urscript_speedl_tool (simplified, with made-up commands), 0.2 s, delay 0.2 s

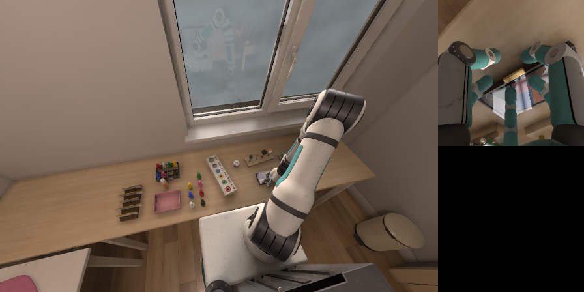R 354 876 411, 0 100 2, -19 -2 98, 50, tips 0 -35 147, 33 -11 146, 20 26 145, -19 25 145, -33 -11 146. Base. Camera 908, 0 77 63, 100 0 0

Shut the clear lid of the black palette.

speedl(in_tool([-0.002, 0.001, -0.085, 0.00, 0.00, 0.00]), a=5)
rq_move(135)
set_thumb([0.000, -0.031, -0.003])
set_index([0.027, -0.010, 0.000])
set_middle([0.023, 0.037, -0.001])
set_ring([-0.026, 0.039, -0.001])
set_little([-0.027, -0.007, 0.000])
set_base([0.000, 0.000, 0.00])
